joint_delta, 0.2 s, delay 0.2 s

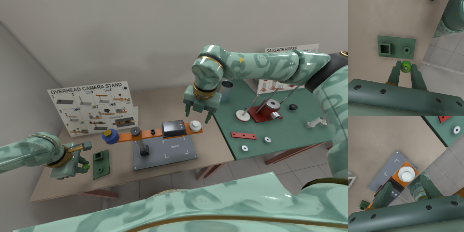R joints 90 43 -88 123 -128 111 79, 363 -155 264, -1 0 -100, -57 -82 0, 68. L joints 76 76 -107 127 87 -78 -7, 305 334 107, 2 -1 -100, -100 -7 -2, 24. Torso joints 443. Base. Camera 108 -14 627, 60 -11 -79, -19 -98 0

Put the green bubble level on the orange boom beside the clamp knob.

R502500501501501502500500 L657464521553702340502476 T499 B500500500
